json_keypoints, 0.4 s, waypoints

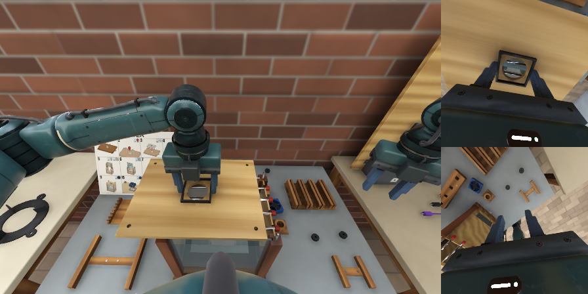R 375 -389 359, 0 0 -100, -48 -88 0, 44. L 374 56 368, 0 1 -100, -2 -100 -1, 69. Base. Head 0 40. Camera 115 0 711, 77 0 -64, 0 -100 0
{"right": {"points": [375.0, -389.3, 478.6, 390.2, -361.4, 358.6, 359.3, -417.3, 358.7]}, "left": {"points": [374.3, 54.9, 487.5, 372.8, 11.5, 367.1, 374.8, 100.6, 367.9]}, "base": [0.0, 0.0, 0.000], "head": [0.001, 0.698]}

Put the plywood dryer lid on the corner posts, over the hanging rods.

{"right": {"points": [375.0, -389.0, 479.0, 390.2, -361.0, 359.0, 359.3, -416.9, 359.0]}, "left": {"points": [376.5, 1.3, 474.7, 376.4, -38.1, 354.7, 377.6, 41.0, 354.7]}, "base": [-0.2, -0.1, 0.000], "head": [0.003, 0.698]}
